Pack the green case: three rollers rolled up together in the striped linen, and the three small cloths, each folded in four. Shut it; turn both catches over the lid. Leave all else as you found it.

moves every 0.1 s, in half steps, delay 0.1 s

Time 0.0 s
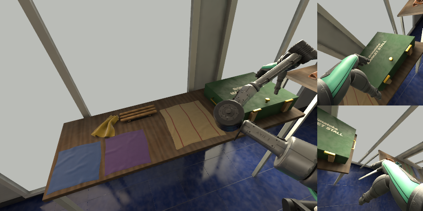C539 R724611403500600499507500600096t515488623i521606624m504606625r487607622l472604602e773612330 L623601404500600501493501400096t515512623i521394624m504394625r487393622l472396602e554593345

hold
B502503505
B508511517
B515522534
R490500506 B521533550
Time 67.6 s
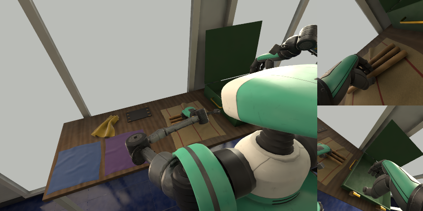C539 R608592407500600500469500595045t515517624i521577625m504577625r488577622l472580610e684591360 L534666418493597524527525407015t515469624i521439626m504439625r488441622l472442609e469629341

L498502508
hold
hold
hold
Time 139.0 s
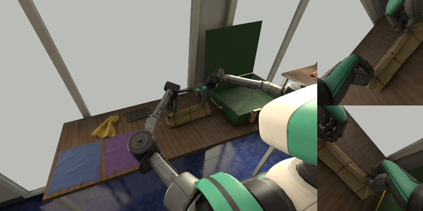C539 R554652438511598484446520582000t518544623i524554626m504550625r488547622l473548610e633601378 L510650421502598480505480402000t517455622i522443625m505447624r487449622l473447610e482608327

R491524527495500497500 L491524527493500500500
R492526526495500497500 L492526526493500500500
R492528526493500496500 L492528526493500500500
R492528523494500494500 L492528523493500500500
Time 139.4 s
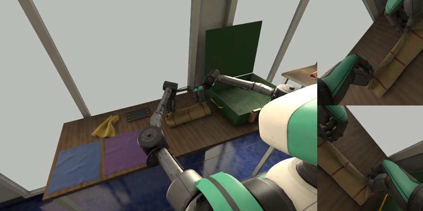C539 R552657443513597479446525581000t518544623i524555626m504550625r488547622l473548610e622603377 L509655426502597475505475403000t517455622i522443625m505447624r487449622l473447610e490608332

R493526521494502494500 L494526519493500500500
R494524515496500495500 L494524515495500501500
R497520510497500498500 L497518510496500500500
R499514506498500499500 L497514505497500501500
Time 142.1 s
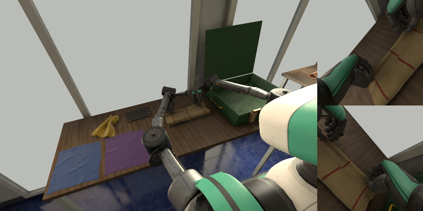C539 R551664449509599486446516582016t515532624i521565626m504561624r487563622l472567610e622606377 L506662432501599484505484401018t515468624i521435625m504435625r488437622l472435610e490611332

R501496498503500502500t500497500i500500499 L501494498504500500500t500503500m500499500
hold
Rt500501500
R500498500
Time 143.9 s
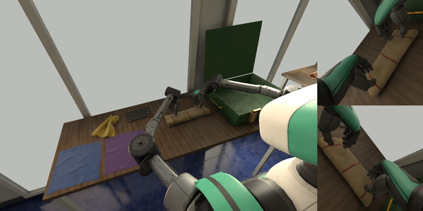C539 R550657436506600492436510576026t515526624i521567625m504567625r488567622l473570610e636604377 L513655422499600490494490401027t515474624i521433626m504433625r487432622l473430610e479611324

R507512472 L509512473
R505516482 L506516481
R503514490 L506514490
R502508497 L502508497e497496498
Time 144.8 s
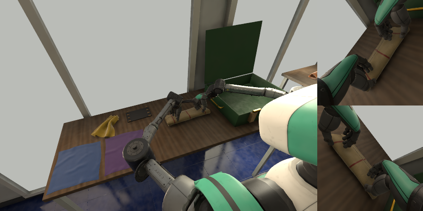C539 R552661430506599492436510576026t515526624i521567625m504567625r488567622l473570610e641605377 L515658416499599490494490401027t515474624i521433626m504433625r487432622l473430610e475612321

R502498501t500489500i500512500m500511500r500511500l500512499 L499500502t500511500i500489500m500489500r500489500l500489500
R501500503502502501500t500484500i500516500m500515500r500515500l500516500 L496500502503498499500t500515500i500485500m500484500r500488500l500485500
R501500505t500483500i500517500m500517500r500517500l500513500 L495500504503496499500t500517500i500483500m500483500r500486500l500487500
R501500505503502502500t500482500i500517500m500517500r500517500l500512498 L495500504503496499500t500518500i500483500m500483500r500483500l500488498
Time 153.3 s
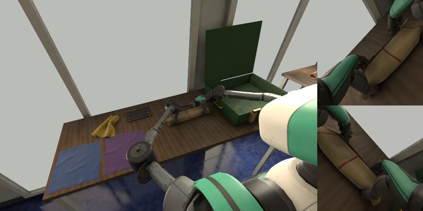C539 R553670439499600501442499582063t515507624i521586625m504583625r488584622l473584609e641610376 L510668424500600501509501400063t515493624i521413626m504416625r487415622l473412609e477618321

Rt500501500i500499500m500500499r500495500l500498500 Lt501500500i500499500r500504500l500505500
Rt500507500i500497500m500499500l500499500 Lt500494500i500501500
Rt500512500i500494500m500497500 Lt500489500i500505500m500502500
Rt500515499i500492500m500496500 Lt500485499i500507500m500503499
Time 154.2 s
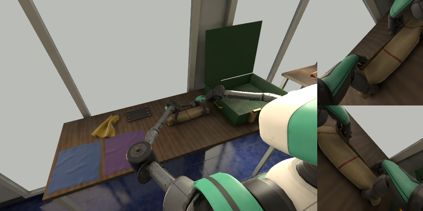C539 R553670439499600501442499582061t515508624i521587625m504583625r488579622l472581609e641610376 L510667424500600501509501400062t515491624i521412625m504416625r487420622l472418609e477618321

hold
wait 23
R500496500 L500496500
R500492500 L500492500r500501500
R500488500 L500488500
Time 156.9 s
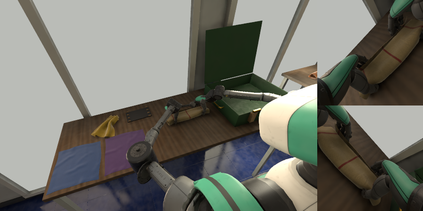C539 R553669439499600501442499582061t515508624i521587625m504583625r488579622l472581609e641610376 L510667424500600501509501400062t516491624i521412625m504416625r487420622l472418609e477617321

R500484500 L500484500i500509500m500505499
R500484500t500514499i500491500m500495500r500498500l500499500 L500484500t500486499m500505499r500502500l500501500
R500484500t500513499i500491500m500495500r500497500l500498500 L500484500t500489500l500502500
R501484498i500491500m500495500l500497500 L500484500t499493500i500505500r500502500l500502500
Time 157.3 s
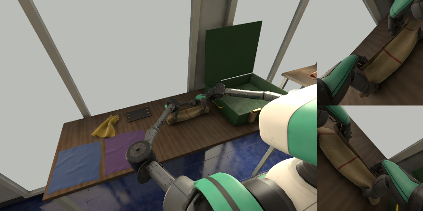C539 R552666439499600501442499582053t516514624i521584626m504581625r488578622l472580609e641609377 L510664424500600501509501400055t516487624i521415625m504418625r487421622l472419609e477616321

R501486498t500511498i500491499m500495499r500496500l500496500 L500484500t500493499i500506500m500505500r500503500l500503500
R500488500t500505499i500494499m500494499r500494500l500494500 L500488500t500493499i500506500m500506500r500505500l500505500
R500492500t500501500m500495500r500494500l500494500 L501492498t500495499r500505500l500505500
Rt499498501i500499500 Lt500498500m500504500r500505500l500505500
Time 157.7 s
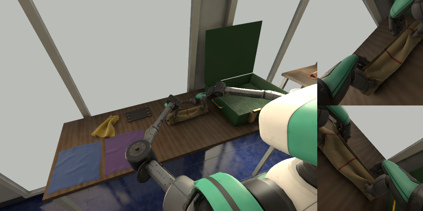C539 R553664439499600501442499582033t516526623i521574625m504573624r488572622l472574609e642608377 L510662424500600501509501400038t516477624i521423626m504425625r487426622l472424609e477615321

Rr500497500l501497500 L500496500i500502499m500503500r500504500l500504500
Ri500499500m500499500r500497500l501498500 Lt499501500r500504500l500503500
Rt500499500l500498500 Li500501500l500503500
Lt500501500
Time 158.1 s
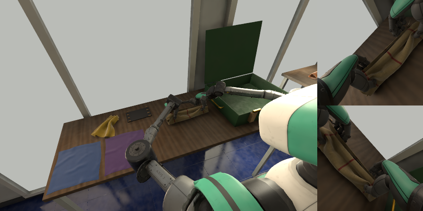C539 R553664439499600501442499582033t515524624i521573625m504571625r488568622l473570609e642608377 L511661424500600501509501400035t515477624i521425625m504429625r488431622l472429609e477615321

Rt500499500l500499500
Lt500501500
R500496500t500503500i500498500m500498500 Lt500497500i500502500m500502500
R501494498t500508499i500496500m500497500 L500496500t500492499i500505499m500503500
R501490498t501511498i500494500m500497500 L500490500t501489498i500506499m500504500r500501500
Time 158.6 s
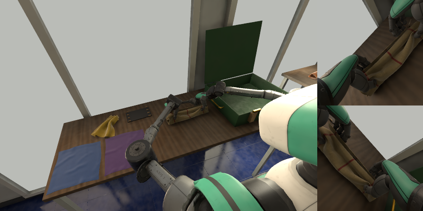C539 R553663439499600501442499582033t515523624i521572625m504570625r488567622l472569609e642608377 L511661424500600501509501400035t515477624i521426625m504429625r488432622l472430609e477615321

R500486500t501510498i500494499m500496499r500498500l500498500 L500484500t501490498i500506499m500504499r500502500l500502500e497488501
R498482499t500508498i500494499m500496499r500497500l500497500 L501482498t500493499i500505500m500504500r500503500l500503500e496486500
R498482499t500506499i500495499m500496500r500496500l500496500 L501484498i500504500m500503500r500503500l500503500
R501482498 L501484498t500497500i500504500m500503500r500503500l500503500
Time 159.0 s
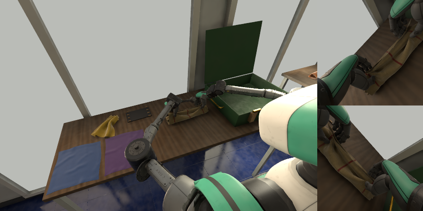C539 R553661438499600501442499582014t516535622i521565624m504565624r488565622l472567609e642606377 L511658424500600501509501400016t516465622i521433624m504435624r488434622l472432609e476613321

R500482500m500498500r500497500l500497500 L500482500t500497500m500503500r500504500l500504500
R500484500t499490503i500504502m500503501r500504500l500504500 L500484500t499509503i500498501m500497501r500497500l500497500
R500486500 L500486500
R501490498t499491502i500503501 L500490500
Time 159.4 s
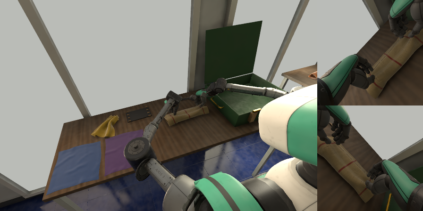C539 R553657439499600501442499582017t516533623i521565625m504565625r488565622l472566609e642605377 L511655424500600501509501400018t515468624i521434625m504435625r488435622l472433609e476612322

Lt500503500
hold
Rt500499500i500501500m500501500r500501500l500501500 Lt500501500
R501500498t500493500i500506500m500507500r500507500l500507500 L502500497t500506500i500494500m500494500r500494500l500494500
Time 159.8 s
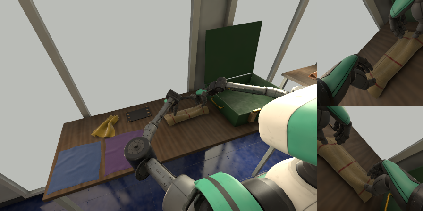C539 R553657438499600501442499582025t515527624i521567625m504566625r488567622l472569609e642605377 L511654424500600501509501400024t515473624i521433625m504433625r488433622l472431609e476612322

R501500494t500488500i500512500m500512500r500511500l500511500 L501500494t500512500i500489500m500488500r500489500l500488500
R503502490t500484500i500516500m500516500r500512500l500516500 L502502489t500516500i500484500m500484500r500485500l501486500
R504504489t500483500i500517500m500517500r500514500l501514500 L503502486t500518500i500483500m500483500r500483500l500484499
R504504489t500482500i500517500m500517500r500517500l501513498 L504504484t500518500i500483500m500483500r500484500l500484497
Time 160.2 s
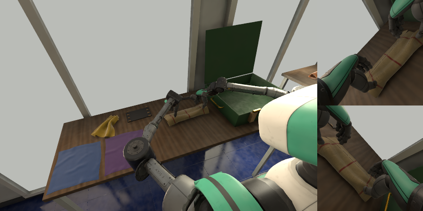C539 R553657437499600501442499582048t515516624i521579626m504578625r488578622l472581610e643605377 L511655423500600501509501400047t515484625i521422626m504422626r487422622l472419609e476612321

R504504489t500482500i500516500m500517500r500517499l500512496 L505504482t500518500i500483500m500483500r500483499l500485495
R504502489t500483498i500513499m500517499r500519499l500511495 L505504482t500517498i500484498m500483499r500483499l500487494
R503504486l500509496 L505504482i500490498
R505502487i500505499m500505500l499507496 L504502484m500494500r500494500
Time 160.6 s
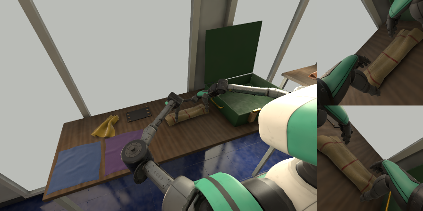C539 R554658435499600501442499582096t515491624i521602625m504604625r488603622l473599605e645605376 L512656419500600501509501400096t515509624i521397625m504397625r487397622l472397603e473613319

R505504487 L504502484
R504504489 L504502484
R502504488 L504504484
R504502489l500499501 L504504484
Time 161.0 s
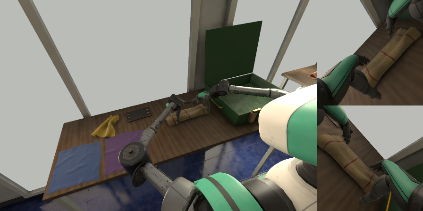C539 R555659432499600501442499582096t515488623i521606624m504606625r488607621l472605602e647606376 L513656416500600501509501400096t515512623i521394624m504393625r487393622l472395602e472613317

R504502489 L505504482
R505504487l501500500 L505504482
R505504487 L504504484
R504504489 L503502486
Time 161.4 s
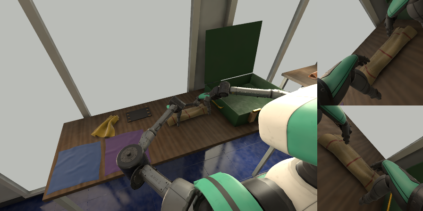C539 R556659430499600501442499582096t515488623i521606624m504606625r488607621l472604602e649606375 L514657413500600501509501400096t515512623i521394624m504393626r487393622l472395602e470614315

R503502490 L503502486
R502502492 L503502490
R501500494 L502502492
hold
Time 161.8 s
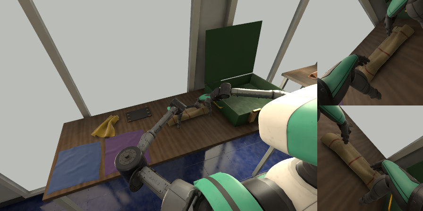C539 R556660428499600501442499582096t515488623i521606624m504606625r488607621l473604602e650606375 L514658410500600501509501400096t515512623i521394624m504393626r487393622l472395602e470614314

R501500498
hold
L500498500
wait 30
R499502502 L500502500
R499506502 L498506503
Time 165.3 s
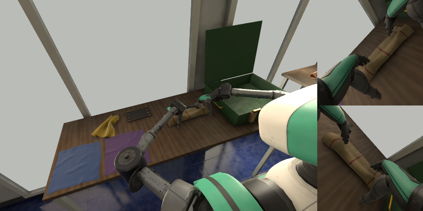C539 R556660428499600501442499582096t515488623i521606624m504606625r488607621l473604602e650606375 L514658410500600501509501400096t515512623i521394624m504393626r487393622l472395602e469614313

R500512504 L499512506
R499514506 L497516510
R496514511 L496514511
R495510513 L494510515
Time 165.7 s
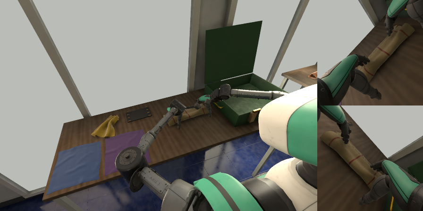C539 R556662429499600501443499582096t515488623i521606624m504606625r488607621l473604602e649607375 L514660411500600501509501400096t515512623i521394624m504393626r487393622l472395602e470615314

R494510515 L495506518
R495508513 L495506518
R496510516 L495508518
R496508516 L496510516
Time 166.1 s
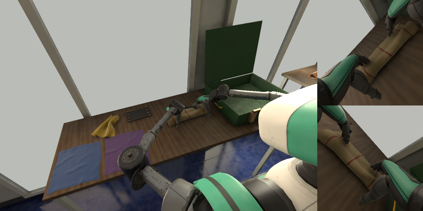C539 R555665432499600501442499582096t515488623i521606624m504606625r488607621l473604602e646608376 L513662415500600501509501400096t515512623i521394624m504393626r487393622l472395602e472616316

R497510514 L496510516503500499500e505498507
R497510514 L494510515
R495510513 L494512515
R494508515 L496514516
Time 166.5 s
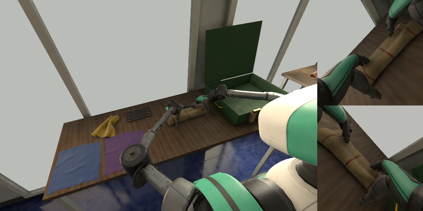C539 R554667435499600501442499582096t515488623i521606624m504606625r488607621l473604602e644609376 L512664418500600502509502400096t515512623i521394624m504393625r487393622l472395602e473616318

R494510515 L497516514m500501500
R497512514 L496518511i500502501
R498512512 L496514511502500501500i500502501
R497510510 L497510510
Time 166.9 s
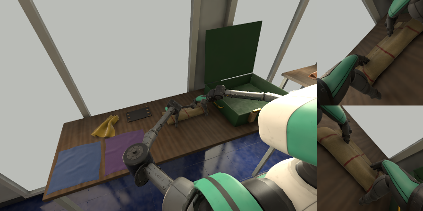C539 R553669438499600501442499582096t515488623i521606624m504606625r488607621l473604602e642610376 L511667421500600502509502400096t515512623i521394624m504393625r487393622l472395602e475617319

R498508508 L498508508
L499506506i500499500
R499502502
hold
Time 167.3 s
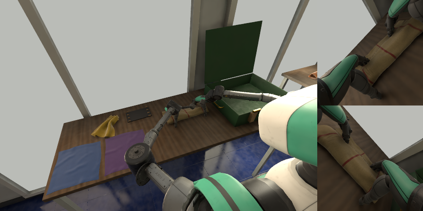C539 R553670439499600501442499582096t515488623i521606624m504606625r488607621l473604602e640611377 L510668423500600503509503400096t515512623i521394624m504394625r487393622l472395602e476618320

hold
Lm500499500
Rm500501500 Li500499500
hold
L498502499
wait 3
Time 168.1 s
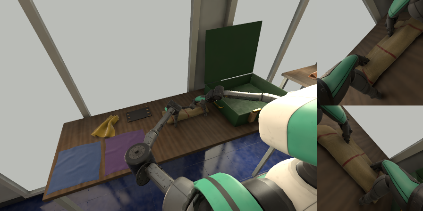C539 R552670439499600501442499582096t515488623i521606624m504607625r488607621l473604602e640611377 L510668423500600503509503400096t515512623i521394624m504394625r487393622l472395602e476618320

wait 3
Rm501500499
hold
hold
Rt500508502i500498501m500497501r500497500l499498501 Lt500492501i500506501m500502500r500502500l500501501
Rt500514502i500493501m499491501r500492500l500494503 Lt500487501i500512501m500508500r500508500l500506503
Rt500517501i500488501m499487500r500487500l500491505 Lt500484501i500515501m500512500r500512500l500509505
Rt500512500i500490500m500488500r500488500l500489504 Lt500485501i500514500m500513500r500511500l500510505
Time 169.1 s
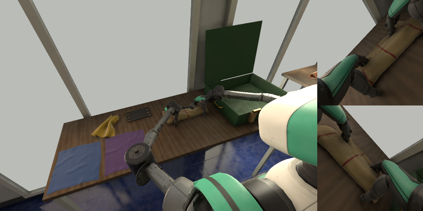C539 R552670440499600501442499582087t515498625i521599626m504601625r488601621l473597606e640611377 L510668423500600503509503400089t515504624i521402625m504399625r487399622l472401605e476618320

Rt500511500i500493499m500488500r500488500l500489503 Lt500485500i500513500m500512500r500511500l500511503
Rt500512500i500492499m500488500r500488500l500490501 Lt500486500i500513500m500512500r500511500l500511502
Rt500514500i500489500m500488500r500488500l500488500 Lt501486500i500513500m500512500r500512500l500511500
Rt500512500i500489500m500488500r500488500l500489500 Lt501486500i500501500m500512500r500512500l500507499
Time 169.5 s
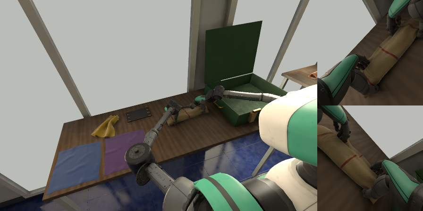C539 R552670439499600501442499582060t515511625i521588625m504585625r488583621l473581609e640611377 L510668423500600503509503400064t515494624i521414625m504416625r487416622l473418610e476618320

Rt500499500i500492500m500488500r500488500l500495500 Lt500498500m500512500r500512500l500508499
Rt500506500i500498500m500499500r500501500l500506500 Lm500508500r500507500l499500500
Rt500516498i500495500m500499499r500503500 Lt501491500i500505500m500502499r500499500l500498500
R502502501500500500500t501526497i500492500m500498499 Lt501481500i500509500m500503499l500497500
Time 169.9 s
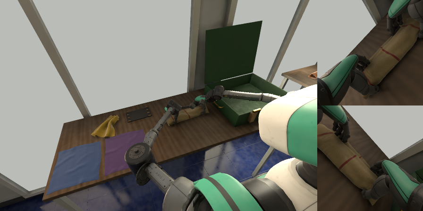C539 R552670439499600501442498582061t515508625i521585626m504582625r488579622l473580609e640611377 L510668423500600503509503400063t515496624i521414625m504421626r487426622l472423609e476618320

Rr500498500l500501500 Lt501474498i500512499m500505498
Rt501522497i499488499m500494499l500499500 Lm500505499
Rt501515497i499488498m500492499l500493500 Lt501481496i500511499m500508499r500506500l500506500
Rr500497499 Lt501483497i500512499m500507500r500507500l500507500
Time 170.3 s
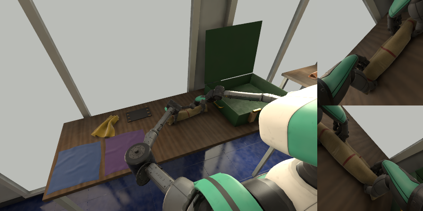C539 R552670439499600501442498582040t516524623i521581625m504579625r488579622l472580609e640611376 L510668423500600503509503400041t516480624i521422625m504426624r487424622l472422609e476618320

Rm500493500l500495500 Ll500506500
Rt500513497i500489499m500494500r500497500l500496500 Lt501484497i499512499m500506500r500504500l500504500
Lm500506499r500503500
Rt500514496i500489499m500494499r500498500l500497500 Lt500483496i500513498m500507498r500503500l500502500
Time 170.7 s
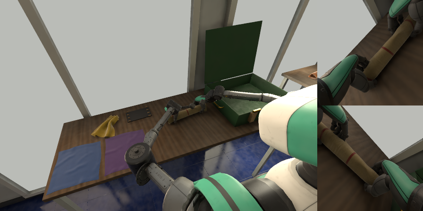C539 R552670440499600501442498582032t516528623i521577625m504574625r488576621l472574609e640611377 L510668423500600503509503400036t516478624i521423625m504429625r487430622l472429609e476618320

Rt500515496i500488499m500494499r500498500l500498500 Lt500482496i500513498r500503500l500502500
R500502500r500498500l500498500
Rm500494499r500498500 Lm500506499
Rr500498500 Li500513498l500501500
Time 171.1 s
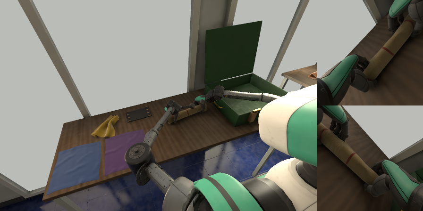C539 R552670440499600502442498582032t516527624i521576625m504573625r488574621l472571609e640611377 L510668423500600503509503400035t516478624i521425625m504430625r487433622l472431609e476618320

Ri500488498r500498500l500499500
Rt500516495r500498500 Lm500506499
Rr500498500
Rr500497500 Lr500502499l500501500
Lt500481496i500513498m500506498
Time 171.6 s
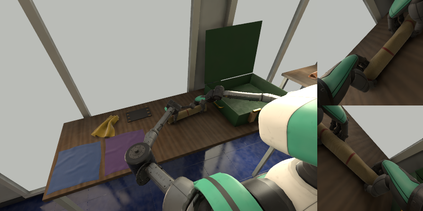C539 R552670440499600502442498582031t516527624i521575625m504572625r488572622l472571609e640611377 L510668423500600503509503400035t516478624i521425625m504431625r487433622l472432609e476618320

hold
Rr500497499
Li500513498
Lm500506499
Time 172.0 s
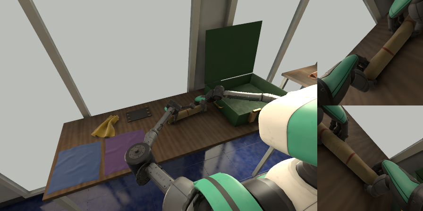C539 R552670440499600502442498582030t516527623i521574625m504571624r488570621l472571609e640611376 L510668423500600503509503400034t516477624i521426625m504432625r487434621l472433609e476618320

Rm500496500l500499500 Lm500505499r500502500l500502500
R500502500t501511497m500497500l500498500 Lt500488497i500508499m500503500r500503500l500503500
Rt501506499i500495500m500498500l500497500 Lt500492498i500506499
Rt500503500i500496500m500499500 Lt499495499i500505500m500501501
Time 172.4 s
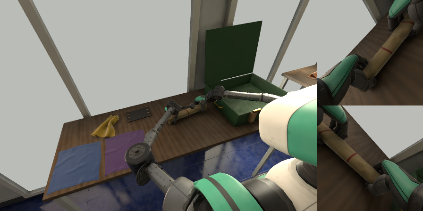C539 R552670439499600501442498582019t516534622i521570624m504567624r488569621l472570609e640611376 L510668423500600503509503400025t516473624i521430625m504436624r487436621l472434609e476618320

Rt500501500i500497500 Lt499497500i500504500
Rt500500501r500501501l500499500 Lt499498500i500503500r500501500
Rt500499501i500498500m500500501l500499500 Lt499498500l501501500
Rt500499500i500499500 Lt499499500r500502500
